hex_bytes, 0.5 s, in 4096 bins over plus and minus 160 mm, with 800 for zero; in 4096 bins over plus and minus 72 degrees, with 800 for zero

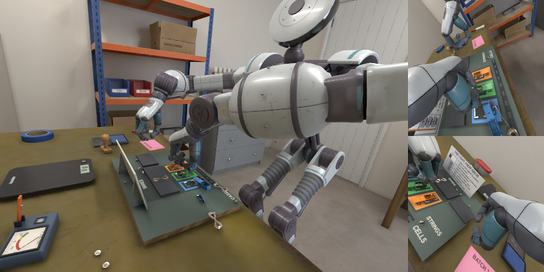R -203 285 771, 0 100 0, -54 0 -84, 3, tips 24 41 133, 27 75 136, 9 54 93. L -41 311 588, 2 100 2, 73 0 -69, 0, tips 25 -45 132, 27 -71 133, 9 -54 90. Base. Camera 357, 3 31 95, 100 -9 0

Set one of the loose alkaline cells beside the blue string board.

800800800800800800FA380080080080080080080080080071B7047D87D88673E2FAE7F984B82D7FA7B08298007F683B800800800
